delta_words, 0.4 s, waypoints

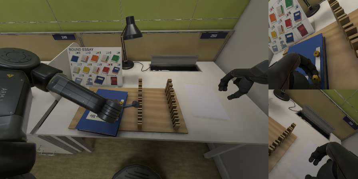R 365 297 263, 0 100 0, 5 0 100, 30, tips 15 25 124, 24 69 125, 7 69 126, -10 40 66, -21 39 59. L -108 496 294, -1 100 0, 26 0 -96, 13, tips 16 -32 124, 23 -61 125, 5 -60 124, -9 -41 58, -21 -40 52. Base. Head 13 40. Camera 561, -2 72 70, 100 2 0

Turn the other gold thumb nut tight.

R left 1 tipaway 0 open 1t500500500i500500500m500499500r500500500l500500500 L left 1 cw 47 close 13t499490497i499507498m501502499r500500500l500498498 B500500500 E500500
